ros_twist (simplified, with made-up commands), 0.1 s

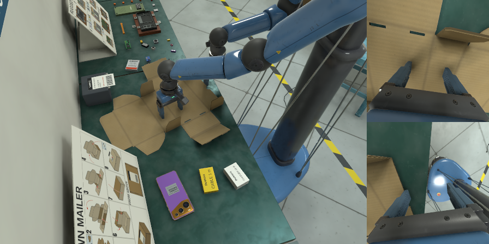R 280 -189 16, -2 -1 -100, -95 -31 2, 93. L 522 -47 15, 0 0 -100, 95 30 0, 79. Base. Camera 627 662 870, -13 -59 -80, -97 24 -2

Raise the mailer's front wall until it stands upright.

right_twist: {linear: {x: 0.026, y: 0.004, z: 0.081}, angular: {x: 0.00, y: 0.00, z: 0.00}}
right_gripper: {position: 0.094}
left_twist: {linear: {x: 0.000, y: 0.000, z: 0.000}, angular: {x: 0.00, y: 0.00, z: 0.00}}
left_gripper: {position: 0.080}
cmd_vel: {linear: {x: 0.000, y: 0.000}, angular: {z: 0.00}}
